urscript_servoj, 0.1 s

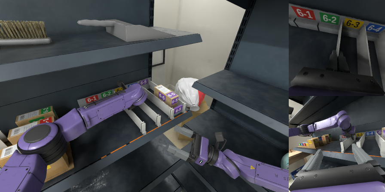R joints 90 76 64 122 56 -40 38, 473 -119 967, 40 90 15, 91 -41 0, 94. L joints 92 11 89 60 15 103 53, 722 117 943, 59 39 -71, 56 -83 0, 8. Torso joints 665. Base. Head 0 34. Camera 139 0 1399, 82 0 -57, 0 -100 0
servoj([1.5691, 1.3276, 1.1173, 2.1373, 0.9722, -0.7000, 0.6629]) # right
rq_move(1) # right
servoj([1.6044, 0.1865, 1.5464, 1.0508, 0.2651, 1.7961, 0.9311]) # left
rq_move(234) # left
set_torso([0.665])
set_base([0.000, 0.000, 0.0000])
set_head([0.0008, 0.6017])

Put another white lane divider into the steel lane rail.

servoj([1.5688, 1.3266, 1.1174, 2.1358, 0.9726, -0.7008, 0.6635]) # right
rq_move(0) # right
servoj([1.5968, 0.1855, 1.5447, 1.0499, 0.2623, 1.7894, 0.9379]) # left
rq_move(254) # left
set_base([0.000, 0.000, 0.0004])
